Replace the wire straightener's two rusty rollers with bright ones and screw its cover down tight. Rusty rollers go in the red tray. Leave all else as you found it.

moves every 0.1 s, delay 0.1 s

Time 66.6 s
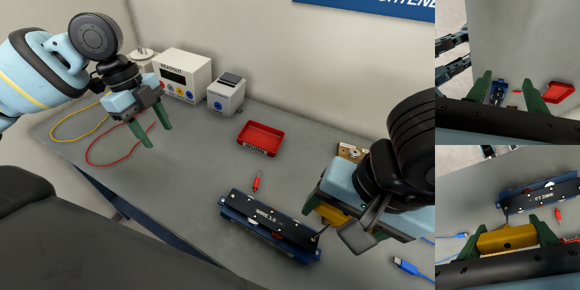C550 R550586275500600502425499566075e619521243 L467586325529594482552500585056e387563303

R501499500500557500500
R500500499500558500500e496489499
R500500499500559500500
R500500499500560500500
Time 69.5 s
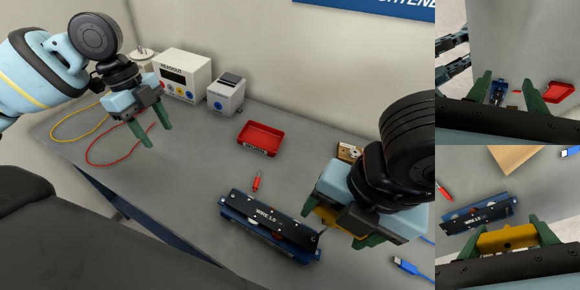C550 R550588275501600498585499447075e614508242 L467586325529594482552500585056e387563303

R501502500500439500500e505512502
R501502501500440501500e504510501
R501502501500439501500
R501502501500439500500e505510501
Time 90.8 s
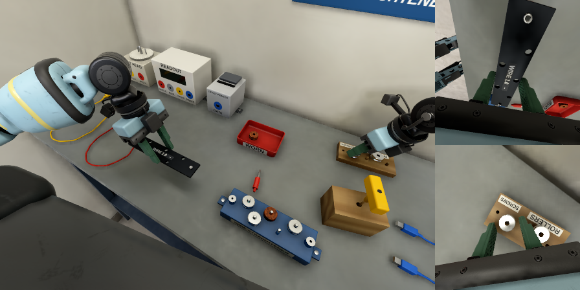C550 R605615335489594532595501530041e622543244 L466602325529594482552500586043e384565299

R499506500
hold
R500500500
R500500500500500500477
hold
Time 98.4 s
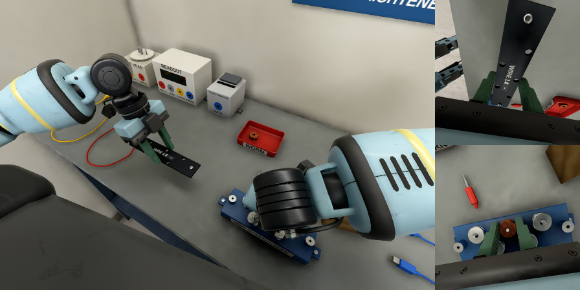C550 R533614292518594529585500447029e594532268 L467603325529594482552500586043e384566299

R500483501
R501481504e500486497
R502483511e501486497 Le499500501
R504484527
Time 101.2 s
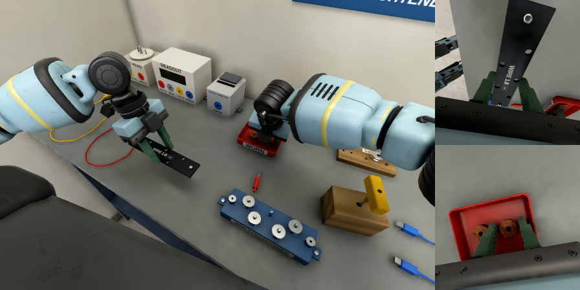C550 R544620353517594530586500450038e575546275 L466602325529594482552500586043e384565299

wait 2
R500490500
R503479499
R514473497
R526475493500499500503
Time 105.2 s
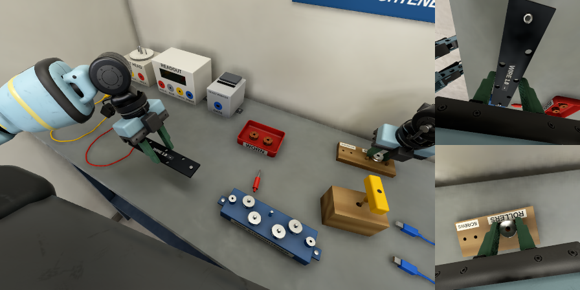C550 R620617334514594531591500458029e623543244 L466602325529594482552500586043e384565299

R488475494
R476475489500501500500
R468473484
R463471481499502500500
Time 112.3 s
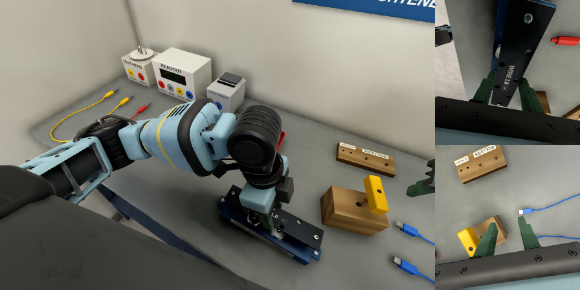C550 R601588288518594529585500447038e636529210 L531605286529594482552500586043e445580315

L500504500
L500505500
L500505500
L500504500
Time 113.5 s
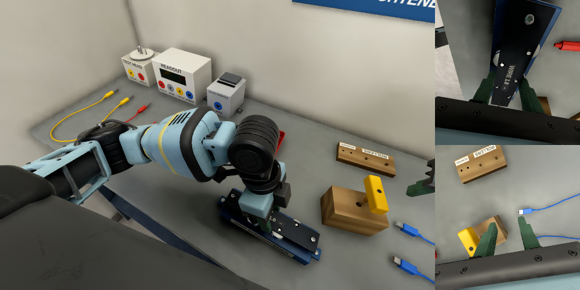C550 R601588288518594529585500447038e636529210 L531610286529594482552500586048e444582314

hold
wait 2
R496497501499491501505 L500491500
R492493502497481502514 L499481501
R487490503495471502500 L496474503
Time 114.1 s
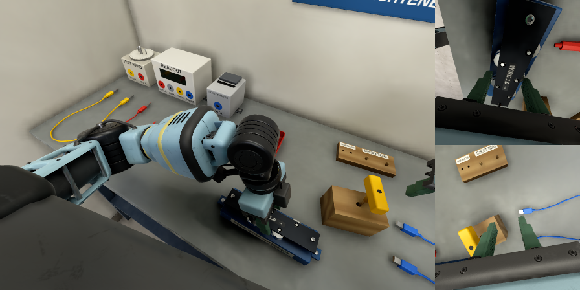C550 R601588288517594529586500448039e636529209 L531610286529594482552501586054e444581314

R483489503493464501510 L491472505
R482490503492460500500 L482469511
R482493503492458500510e495494514 L473467516
R482497502492457499500e494494518 L468467519
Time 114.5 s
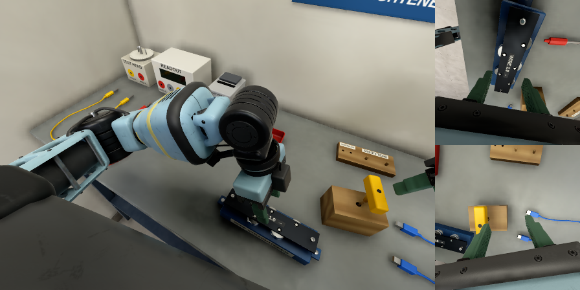C550 R594583289500597524600500500062e636528212 L526596289529594482552500586054e442575317

R483499502492457497509e493496522 L467468520
R484500502493458496500e491497525 L465473522
R485503502494458495509e490497525 L462481523
R486503503495459494500e490497524 L459488524e455484496
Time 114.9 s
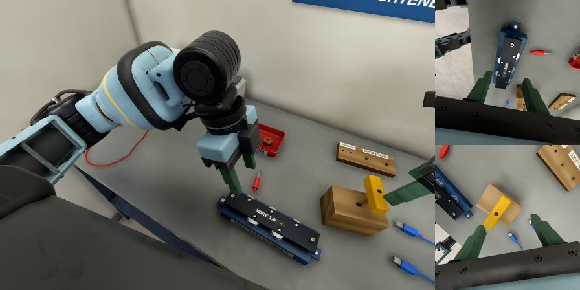C550 R586583290493599509580500560081e633526221 L512583297529594483551500586054e430568319

R487502503496462494504e490497522 L457493525e450481492
R490503502497470496500e492498517 L457498526e451487487
R493503501498480497500 L458503526
R497501501499490498500 L458506526
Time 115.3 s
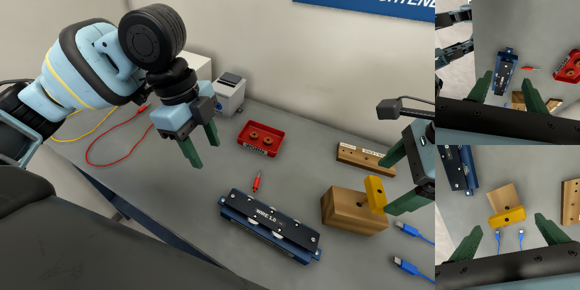C550 R581584291498600500537501593094e629525230 L494579308529594482552500586054e409562316

R499500500500497499500 L458508525
R500500500 L459509524
L463510522
L472509517
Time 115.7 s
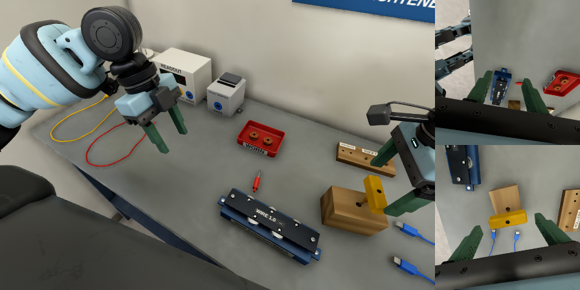C550 R580584291500600500528500596094e628525232 L476583319529594482552500586054e392561307

L481506512
L490503506
L497501502
hold
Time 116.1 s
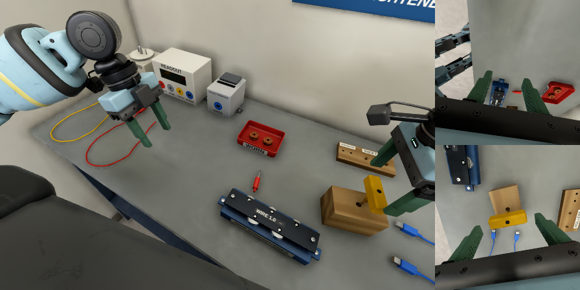C550 R580584291500600500529500596094e628525232 L466585325529594482552500586054e386560303

hold
R501510499501500501497
R502521498502500503495
R502530499
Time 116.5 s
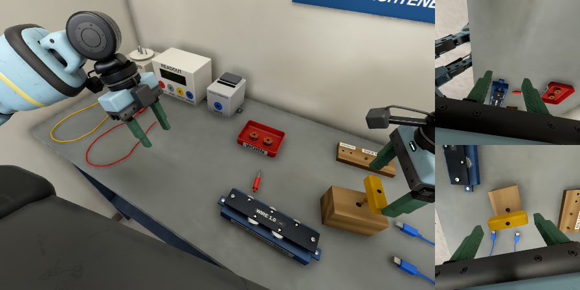C550 R580587291499600500529500596089e628526231 L466585325528594482552500586054e386560303

R501532500
R499527501
R499519500
R500510500
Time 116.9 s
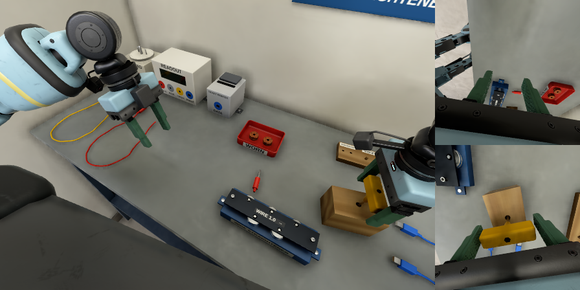C550 R580598291498600501529500596089e629532231 L466585325528594482552500586054e386560303

hold
hold
R500499500500500500475
hold
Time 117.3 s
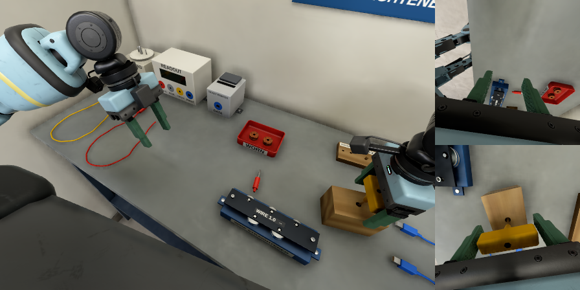C550 R580601291498600501529500596089e629534232 L466585325528594482552500586054e386560303

hold
hold
hold
hold
R500491500
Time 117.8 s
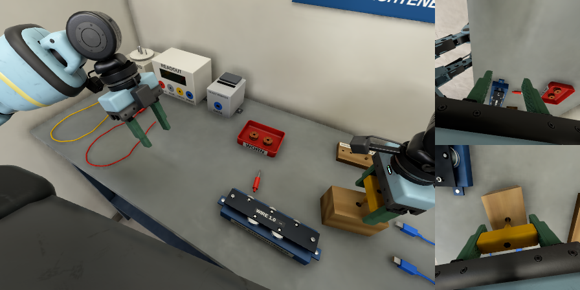C550 R580601291498600501529500596075e630534232 L466585325528594482552500586054e386560303

R500482500
R500473500e499484497
R500469500
R499466499
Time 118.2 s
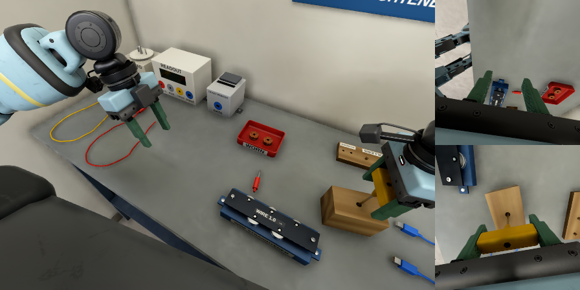C550 R580592291498600501529499596075e629530230 L466585325528594482552501586054e386560303

R498468498500500499500
R494478496499500498500
R490488494498500498500
R493495496
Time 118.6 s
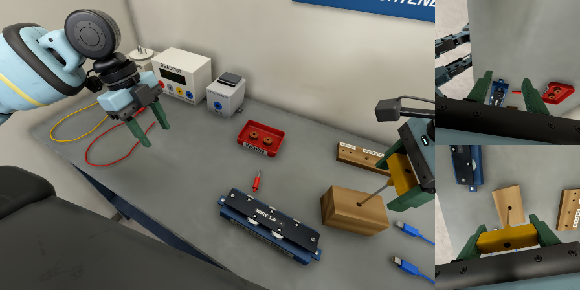C550 R579581290499600501529499596075e628524230 L466585325528594482552500586054e386560303

hold
hold
hold
R490497501500489500500
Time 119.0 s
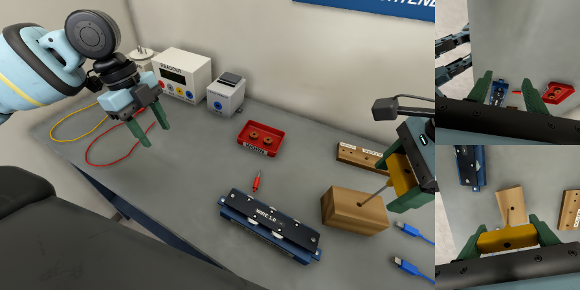C550 R577580289500600500529500596075e627523231 L466585325528594482552500586054e386560303

R479495503500475500500
R468492505500462500500e485494522
R461491506500452500500e480493527
R457491506500446500500e478495529
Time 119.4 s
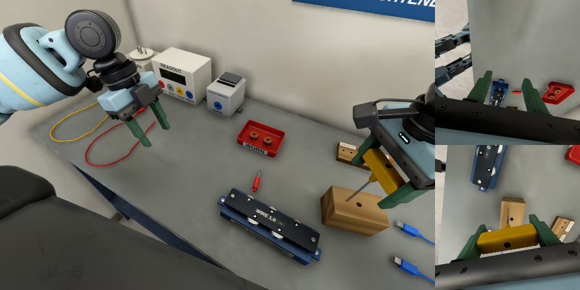C550 R567577291500600500486500599075e624522236 L466585325528594482552500586054e386560303

R456493506499445500500e475499531
R455495507499445501500e472499531
R455499507499445500500
R456500507500444500500
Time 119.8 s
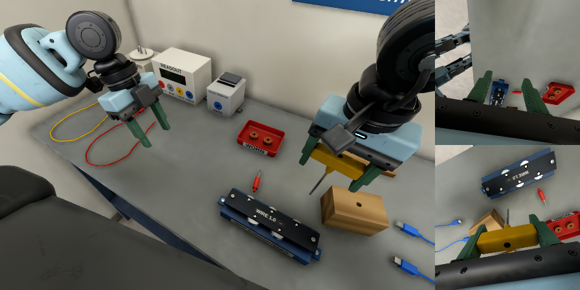C550 R548575294500600499417501556075e613521250 L466585325528594482552501586054e386560303

R456504506500444500500
R456507506500445501500e465507526
R455511506500445500500
R457514507500446500500
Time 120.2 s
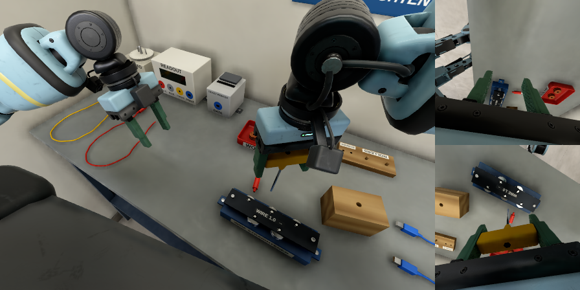C550 R528577297502600499403501476075e599524263 L466585325528594482552500586054e386560303

R460516506500449500500
R469514505501461500500
R479510503501473501500
R489505501500486501500
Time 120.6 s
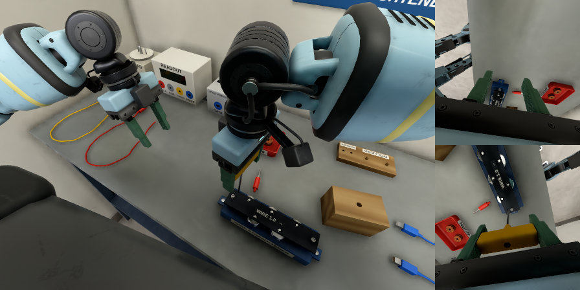C550 R514583299502600501435502424075e584530271 L466585325528594482552500586054e386560303

R497501500500496500500
hold
R501500500500500500500
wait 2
R500501500500498500500
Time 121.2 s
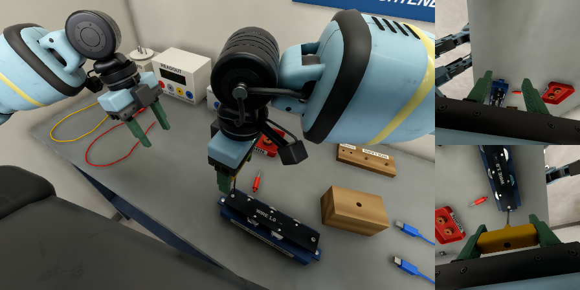C550 R511584299501600501445502417075e582531272 L466585325528594482552500586054e386560303

R500503499500495500500
R500505499500494500500
R500505499500495500500
R500504500
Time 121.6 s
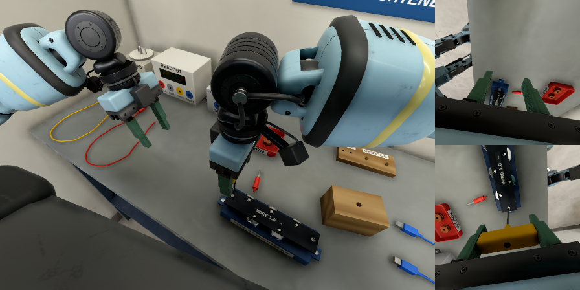C550 R511586299501600501451502413075e582532272 L466585325528594482552500586054e386560303

R500503500
R500504500
R500504500e499498500
R500503500
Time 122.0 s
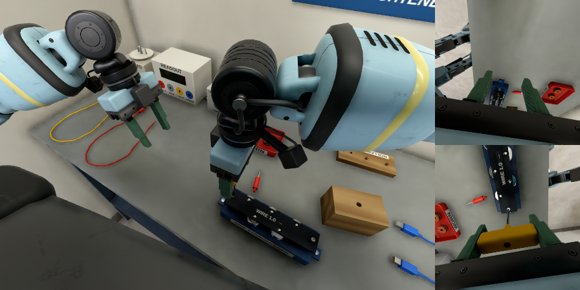C550 R511587299501600501452502412075e582533272 L466585325528594482552500586054e386560303

R500504500500504500500
R500504500500523500500
R500504500500539500500
R500504500500530500500
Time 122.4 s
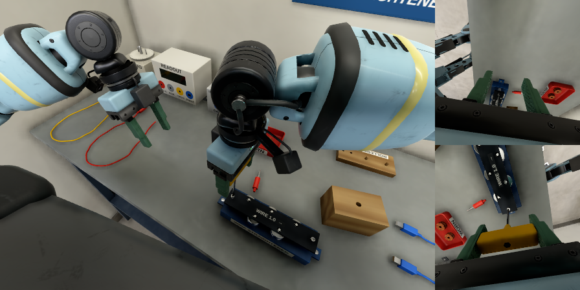C550 R511587299502600501440502420075e582532272 L466585325528594482552500586054e386560303

hold
hold
hold
R500500500
R500497501500497500500
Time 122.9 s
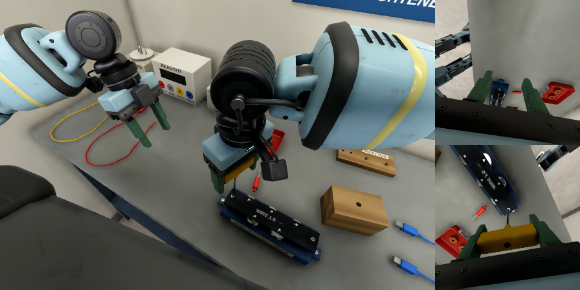C550 R511587299502600500421502439075e582531272 L466585325528594482552500586054e386560303

R500497501500478500500
R500499500500461500500
R500502499500470500500
R500503500500489500500
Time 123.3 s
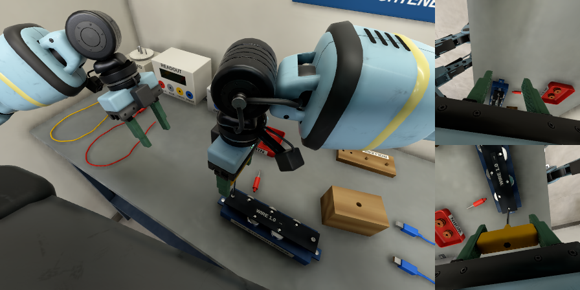C550 R511587299502600501443502418075e582532272 L466585325528594482552500586054e386560303

R500504501
R500504500500504500500
R500505500500523500500e499497500
R500505500500540500500
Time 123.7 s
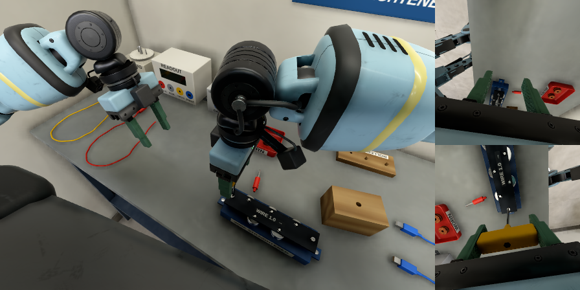C550 R511587299502600501450502413075e582533273 L466585325528594483552500586054e386560303

R500505500500531500500
hold
hold
hold
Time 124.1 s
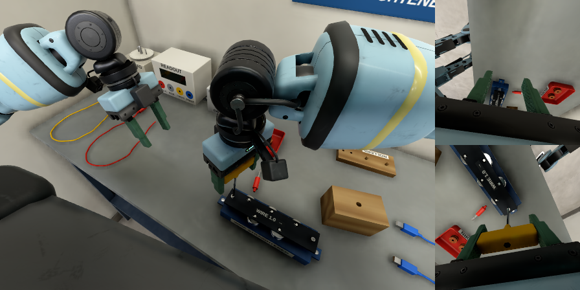C550 R511587299502600501421502438075e582531272 L466585325528594482552500586054e386560303

R500501501
R500497501500497501500
R500497501500478501500
R500499500500461500500
R500502500500471499500
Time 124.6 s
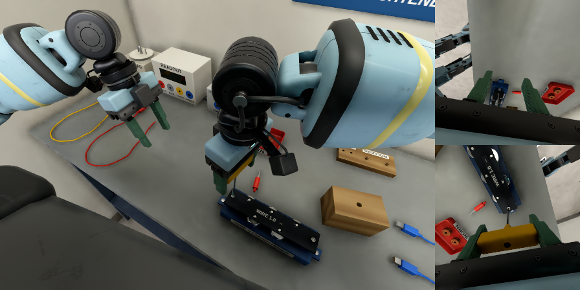C550 R511586299501600501431501428075e582532272 L466585325528594482552500586054e386560303

R499504500500489500500
R499504500
R500504500500504500500
R500504500500523500500
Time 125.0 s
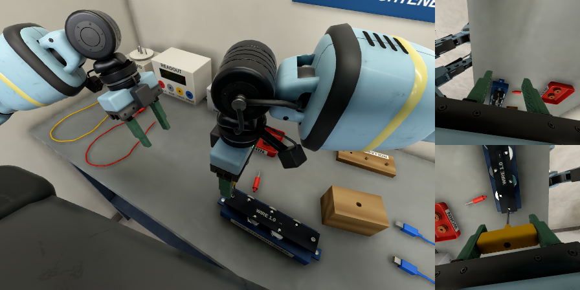C550 R511587299502600501452502413075e582533272 L466585325528594482552500586054e386560303

R500505500500540500500
R500505500500531500500
Re501497499
R500504500500503501500
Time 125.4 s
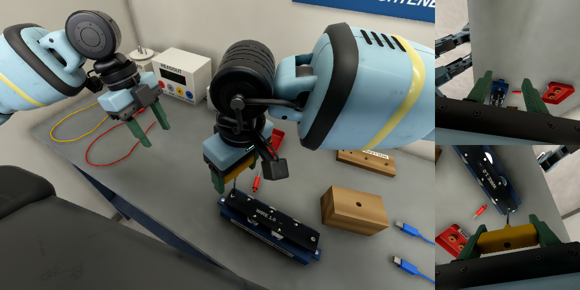C550 R511587299502600501422502437075e582532273 L466585325528594482552500586054e386560303

hold
hold
R499500500
R498497501500497500500
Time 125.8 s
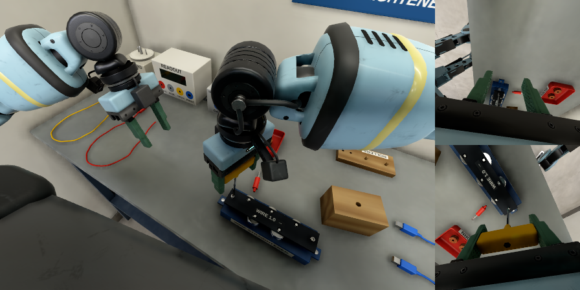C550 R511588299502600501421502439075e582532272 L466585325528594482552500586054e386560303

R498497501500478500500
R500499500500461500500
R500503500500470500500
R500504500500489500500
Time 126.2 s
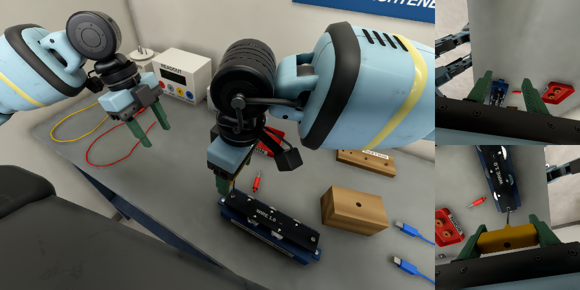C550 R511587299501600501443502418075e582532272 L466585325528594482552500586054e386560303

R500504500
R500504500500504500500
R500504500500523500500
R501504500500540500500
